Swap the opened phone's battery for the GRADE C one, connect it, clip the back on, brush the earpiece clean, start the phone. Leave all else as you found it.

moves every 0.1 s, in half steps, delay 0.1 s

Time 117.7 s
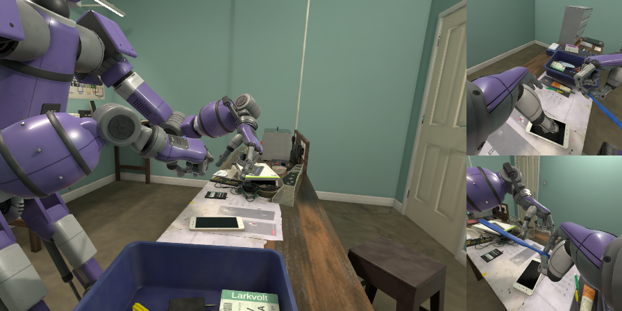C512 R479544393511583554595474520000t518537606i519559607m506545562r490543556e393538320 L501544408451582470438491578061t515505624i515401625m506456574r490460566e448525474

R489518511478500505500 L500512502505524475500
R491520511478502505500 L500514502507524473500
R492522513478502505500 L500514500507524473500
R492524515478500505500 L500516500507524473500
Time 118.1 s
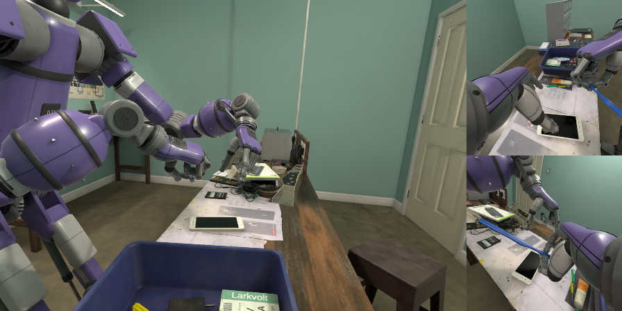C512 R477549395509591541596481523000t518537606i519559607m506545562r490543556e396539324 L502547409464591482452499588061t515505624i515401625m506456574r490460566e448524475

R494526517476500505500 L500516500507526473500
R494530519478502505500 L498518502507526475500
R496536521478502505500 L498520502507524475500
R499544526478502505500 L498524502505524473500
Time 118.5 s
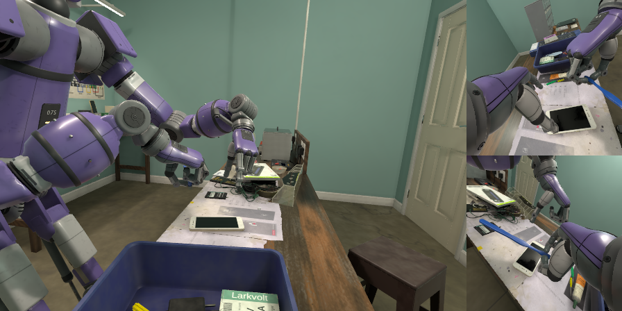C512 R475555398506597526596488524000t518537606i519559607m506545562r490543556e400541330 L502551410480598492470502595061t515505624i515401625m506456574r490460566e448524476

R504548530476502505500 L498532502505524473500
R504552534478500505500 L498544502507524475500
R506552533478500505500 L500564502506518481500
R504554534478502505500 L500586500503510490500
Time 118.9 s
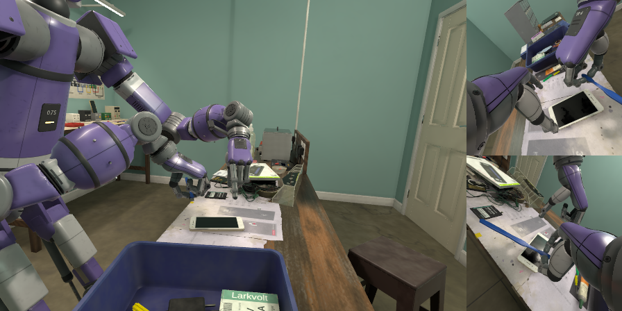C512 R476566404502600510597496525000t518537606i519559607m506545562r490543556e403542338 L503559410498600498487502599061t515505624i515401625m506456574r490460566e446525477

R503542526482502504500 L498580500
R501518512 L500538500
hold
hold
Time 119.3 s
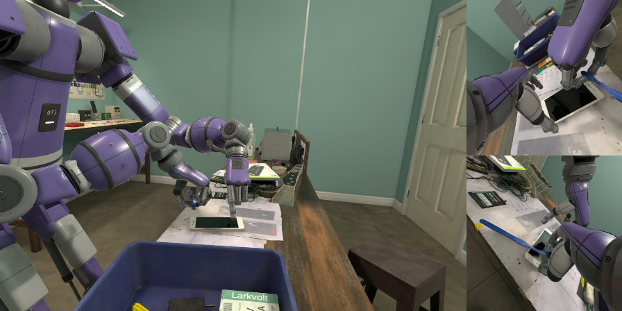C512 R477573408499600499597501524000t518537606i519559607m506545562r490543556e406543346 L503571410500600499490501599061t515505624i515401625m506456574r490460566e443529476

hold
L500520500
L500540500
R500502500 L498542500500498500500
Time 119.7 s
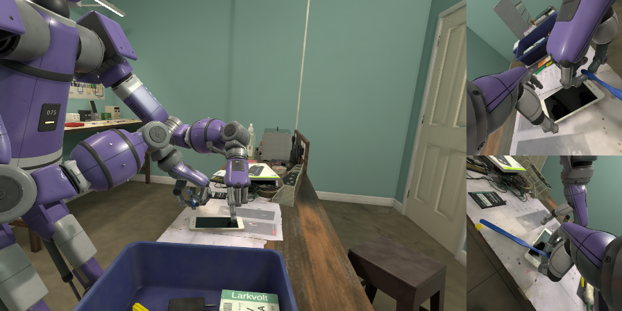C512 R476572408500600500597500524000t518537606i519559607m506545562r490543556e406543346 L503574410500600499490501599061t515505624i515401625m506456574r490460566e442529476

L500530500
R500500500 L500524500
L500518500
L500510500
